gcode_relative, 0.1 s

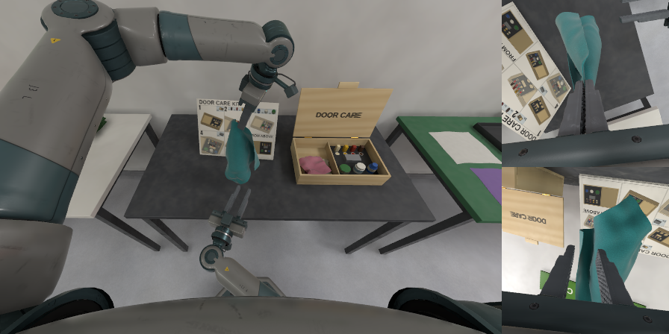R 488 31 157, 94 -35 0, 35 94 0, 33. L 614 30 382, 12 32 -94, -93 35 0, 3. Base. Head 0 52. Camera 130 1 769, 61 0 -79, 0 -100 0

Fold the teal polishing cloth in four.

T1 G91 G1 X-0.1 Y-0.5 Z0.0
T2 G91 G1 X0.0 Y0.0 Z0.0 A0.0 B0.0 C0.0 S3.7
